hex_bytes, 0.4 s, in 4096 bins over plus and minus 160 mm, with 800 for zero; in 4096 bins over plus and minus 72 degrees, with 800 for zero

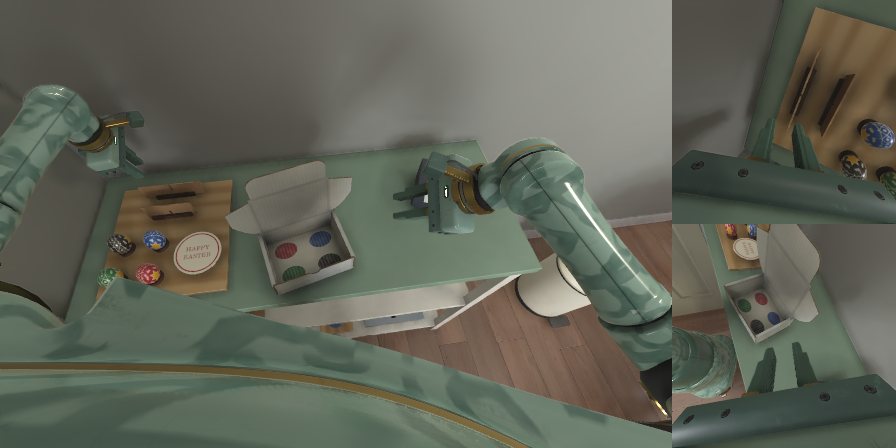R 116 434 287, -57 76 31, 2 -36 93, 24. L -472 537 464, -1 97 23, 23 23 -95, 24. Base. Head 15 60. Camera 665, 0 87 50, 100 0 0

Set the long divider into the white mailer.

89B89592DA9C8437B6C8881683485A6BA81C87AC7A800800800800800
